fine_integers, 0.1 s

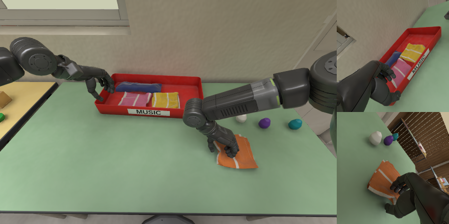R 398 -202 18, -21 -8 -97, 0 -100 8, 39, tips 15 20 124, 21 74 125, 4 74 125, -13 75 122, -27 76 109. L 546 240 176, 2 -8 -100, -88 47 -5, 35, tips 15 -22 124, 21 -72 125, 4 -72 125, -13 -73 122, -27 -75 109. Base. Head 0 40. Camera 140 1 515, 68 0 -73, 0 -100 0
39827,-20169,1775,30406,-149,-3236,3890,1512,1993,12431,2086,7386,12545,381,7380,12514,-1274,7451,12174,-2746,7598,10947,54564,23997,17623,15936,-26715,1203,3536,1464,-2164,12418,2095,-7180,12516,371,-7220,12549,-1283,-7270,12156,-2731,-7458,10941,0,0,0,8,6978

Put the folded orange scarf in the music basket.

39740,-20221,1499,30406,-151,-3240,3954,1528,1979,12432,2090,7376,12546,378,7373,12517,-1278,7514,12171,-2739,7581,10947,54576,23998,17617,15936,-26713,1208,3542,1476,-2144,12420,2091,-7196,12496,367,-7225,12545,-1280,-7276,12153,-2734,-7474,10941,0,-1,0,18,6978
